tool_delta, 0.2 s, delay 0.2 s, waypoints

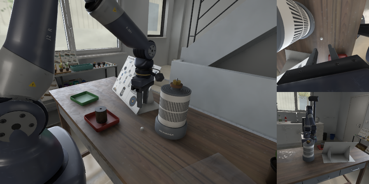R 25 284 535, 0 100 -1, -53 -1 -85, 38. Base. Camera 438, 1 40 92, 100 -3 0

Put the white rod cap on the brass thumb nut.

R500499570501499441500 B501500500
